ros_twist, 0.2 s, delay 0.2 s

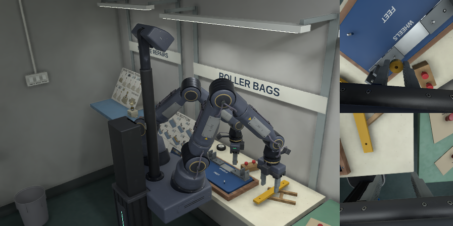R 292 -420 182, 0 0 -100, 0 -100 0, 58. L 413 -98 111, 0 0 -100, 76 65 0, 26. Base. Camera -690 -1156 1030, 51 77 -38, 82 -57 -6

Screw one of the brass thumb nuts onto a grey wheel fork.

right_twist: {linear: {x: 0.000, y: 0.000, z: 0.000}, angular: {x: 0.00, y: 0.00, z: 0.00}}
right_gripper: {position: 0.058}
left_twist: {linear: {x: -0.001, y: -0.002, z: 0.001}, angular: {x: 0.00, y: 0.00, z: 0.00}}
left_gripper: {position: 0.016}
cmd_vel: {linear: {x: 0.000, y: 0.000}, angular: {z: 0.00}}
